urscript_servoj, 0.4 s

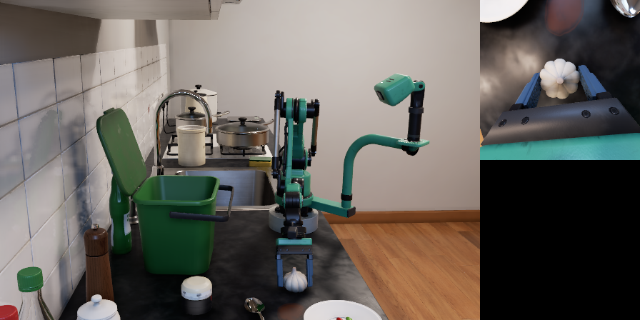R joints -35 38 157 4 64 169, 307 227 18, 33 30 -90, 70 -71 2, 54. Camera 1135 806 540, -72 -65 -24, -67 74 0
servoj([-0.6087, 0.6622, 2.7324, 0.0676, 1.1158, 2.9526])
rq_move(74)

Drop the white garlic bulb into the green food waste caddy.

servoj([-0.5694, 0.4113, 2.5173, 0.0449, 1.1140, 2.9340])
rq_move(106)
